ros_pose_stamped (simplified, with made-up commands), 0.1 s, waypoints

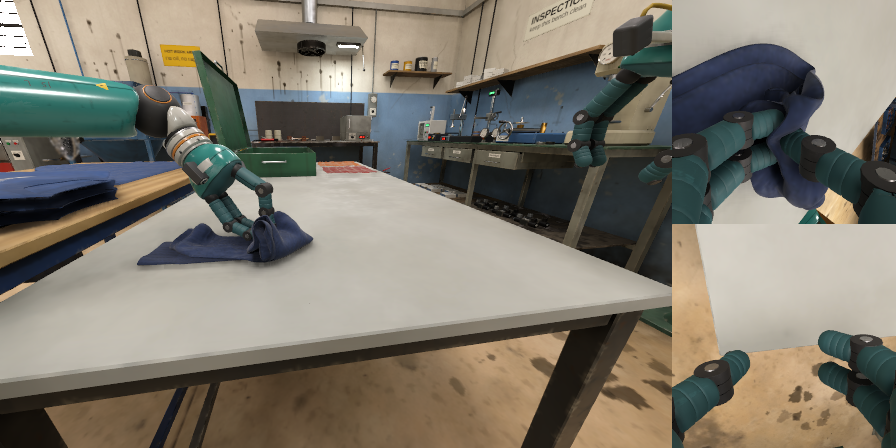R 480 -339 146, 18 1 -98, 97 18 18, 44, tips 0 -31 146, 12 30 146, -12 30 147. L 544 111 41, -16 -69 -71, -15 -69 70, 0, tips 0 6 142, 12 -8 144, -12 -9 145. Base. Head 0 20. Camera 186 0 173, 94 0 -34, 0 -100 0
right_pose: {position: {x: 0.4801, y: -0.3386, z: 0.1456}, orientation: {x: 0.638, y: 0.764, z: 0.060, w: 0.067}}
right_gripper: {position: 0.0438}
right_thumb: {thumb_x: 0.0000, thumb_y: -0.0310, thumb_z: 0.1456}
right_index: {index_x: 0.0115, index_y: 0.0298, index_z: 0.1465}
right_middle: {middle_x: -0.0115, middle_y: 0.0301, middle_z: 0.1468}
left_pose: {position: {x: 0.5442, y: 0.1106, z: 0.0409}, orientation: {x: 0.919, y: -0.103, z: -0.046, w: 0.378}}
left_gripper: {position: 0.0000}
left_thumb: {thumb_x: 0.0000, thumb_y: 0.0056, thumb_z: 0.1417}
left_index: {index_x: 0.0115, index_y: -0.0075, index_z: 0.1445}
left_middle: {middle_x: -0.0115, middle_y: -0.0089, middle_z: 0.1449}
base: {forward: 0.0000, left: 0.0000, turn_left: 0.000}
head: {pan: 0.000, tilt: 0.348}

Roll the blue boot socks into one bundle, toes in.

right_pose: {position: {x: 0.4798, y: -0.3385, z: 0.1452}, orientation: {x: 0.638, y: 0.764, z: 0.060, w: 0.067}}
right_gripper: {position: 0.0442}
right_thumb: {thumb_x: 0.0000, thumb_y: -0.0313, thumb_z: 0.1455}
right_index: {index_x: 0.0115, index_y: 0.0303, index_z: 0.1464}
right_middle: {middle_x: -0.0115, middle_y: 0.0302, middle_z: 0.1467}
left_pose: {position: {x: 0.5443, y: 0.1126, z: 0.0399}, orientation: {x: 0.920, y: -0.105, z: -0.048, w: 0.375}}
left_thumb: {thumb_x: 0.0000, thumb_y: -0.0141, thumb_z: 0.1302}
left_index: {index_x: 0.0115, index_y: 0.0101, index_z: 0.1357}
left_middle: {middle_x: -0.0115, middle_y: 0.0095, middle_z: 0.1356}
base: {forward: -0.0001, left: 0.0001, turn_left: 0.000}
head: {pan: 0.002, tilt: 0.349}
